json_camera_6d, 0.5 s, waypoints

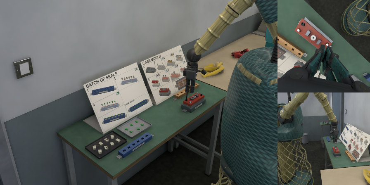R 317 -18 1849, -1 86 51, -35 47 -81, 5. Base. Camera 1058, 0 -86 -50
{"arm": {"position": [0.317, -0.018, 1.849], "rotation": [0.936, 0.189, -0.298, -0.353, 0.473, -0.807], "gripper": 0.005}, "base": [0.000, 0.000, 0.000]}

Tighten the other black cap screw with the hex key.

{"arm": {"position": [0.302, -0.013, 1.841], "rotation": [0.030, 0.507, -0.861, -1.000, 0.014, -0.027], "gripper": 0.000}, "base": [0.000, 0.000, 0.000]}
